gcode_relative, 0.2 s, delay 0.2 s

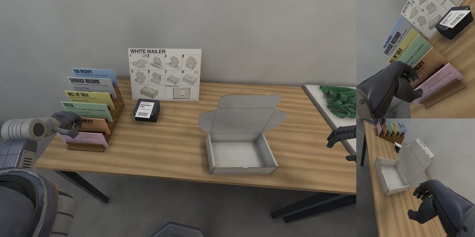R 449 -443 1007, 10 14 -99, 62 77 17, 42, tips 15 19 124, 21 76 125, 4 76 125, -13 76 122, -28 78 109. L 411 528 910, 11 22 -97, -98 -12 -14, 28, tips 15 -25 125, 21 -69 125, 4 -69 125, -13 -69 121, -27 -72 109. Base. Head 11 49. Camera 108 15 1440, 64 13 -75, 20 -98 0

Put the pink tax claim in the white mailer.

T1 G91 G1 X0.3 Y0.1 Z-0.1 A0.0 B0.0 C0.0 S42.1
T2 G91 G1 X-0.6 Y-0.2 Z-13.2 A0.0 B0.0 C0.0 S14.1
T2 M100 (thumb) 0.6 -6.4 -2.5
T2 M100 (index) 0.0 2.1 -1.0
T2 M100 (ring) 0.0 4.4 0.0
T2 M100 (little) -0.1 4.5 0.0
